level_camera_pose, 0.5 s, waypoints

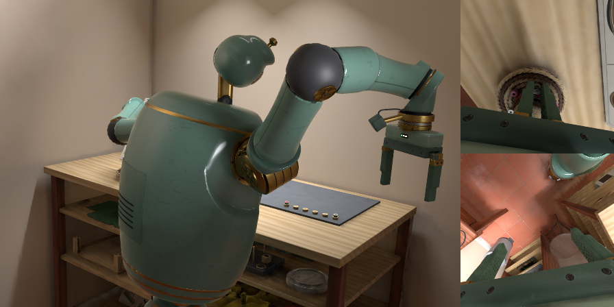R 373 287 1036, 0 100 0, -47 0 88, 110. L -358 508 2025, 0 100 0, 94 1 33, 13. Base. Camera 565, 1 22 98, 100 -5 0
R593572509500600500453500588110 L411627756500600500594501533013 B500500500

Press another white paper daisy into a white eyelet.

L411628756500600500594500534028
